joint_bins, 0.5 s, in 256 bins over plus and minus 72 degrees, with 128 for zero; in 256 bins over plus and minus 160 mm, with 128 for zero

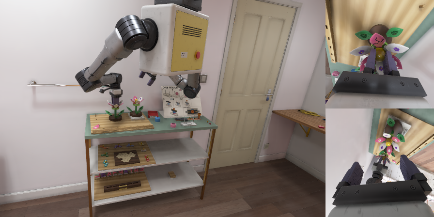R joints 7 29 -11 134 39 -101 -53, 408 -225 1024, 39 26 -88, -92 7 -38, 94. L joints 50 9 -77 77 50 -87 139, 493 -20 867, 0 0 -100, 96 -28 0, 22. Torso joints 775. Base. Camera -567 759 1280, 59 -74 -32, -76 -64 8

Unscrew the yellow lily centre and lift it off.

128 128 128 128 128 128 128 255 123 126 137 128 120 122 171 1 128 128 128 128
